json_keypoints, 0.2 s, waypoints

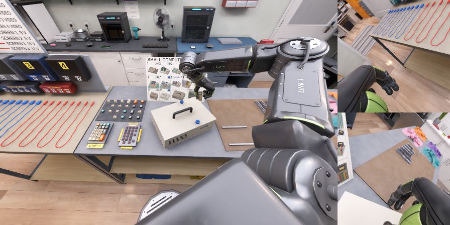R 422 -409 182, 0 0 -100, -25 -97 0, 27, tips 15 26 124, 24 68 125, 6 68 125, -10 41 66, -21 39 59. L 346 469 218, 0 0 -100, -82 -57 0, 39, tips 15 -20 124, 23 -74 126, 6 -74 125, -10 -40 66, -21 -39 60. Base. Head -28 48. Camera 92 -36 572, 59 -31 -74, -47 -88 0
{"right": {"points": [421.9, -409.0, 302.5, 427.9, -386.0, 182.5, 416.1, -431.8, 182.5], "thumb": [14.7, 25.6, 123.8], "index": [23.7, 67.5, 125.5], "middle": [5.9, 68.2, 125.0], "ring": [-9.8, 40.5, 65.9], "little": [-21.4, 39.4, 59.4]}, "left": {"points": [345.7, 468.4, 338.5, 321.3, 451.5, 218.5, 370.1, 485.6, 218.5], "thumb": [14.9, -19.7, 124.1], "index": [23.2, -74.0, 125.7], "middle": [5.8, -74.4, 125.4], "ring": [-9.9, -39.9, 65.9], "little": [-21.4, -39.2, 59.5]}, "base": [0.0, 0.0, 0.000], "head": [-0.487, 0.837]}

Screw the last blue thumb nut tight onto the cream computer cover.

{"right": {"points": [413.1, -415.5, 307.5, 415.5, -391.3, 187.5, 410.4, -439.5, 187.5], "thumb": [14.3, 25.3, 123.7], "index": [23.7, 67.9, 125.5], "middle": [6.0, 68.2, 125.0], "ring": [-9.8, 40.5, 66.0], "little": [-20.8, 39.4, 58.8]}, "left": {"points": [345.7, 468.6, 338.4, 321.8, 452.0, 218.3, 369.9, 485.6, 218.5], "thumb": [14.9, -20.4, 124.0], "index": [23.2, -73.8, 124.7], "middle": [5.7, -75.0, 124.5], "ring": [-10.0, -40.7, 65.2], "little": [-21.0, -39.3, 59.0]}, "base": [-0.3, -0.3, 0.000]}
